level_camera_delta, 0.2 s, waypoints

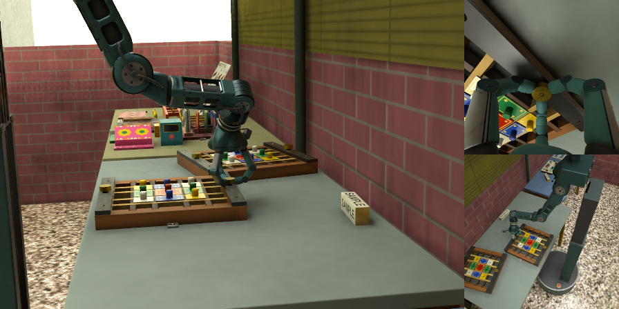R -19 392 1646, 0 100 -1, 44 0 -90, 22, tips 0 -20 135, 17 10 135, -16 9 135. Base. Camera 438, -1 19 98, 100 3 0

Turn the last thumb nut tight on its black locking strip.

R501500501500515500485t500510493i484491489m515491489 B500500500
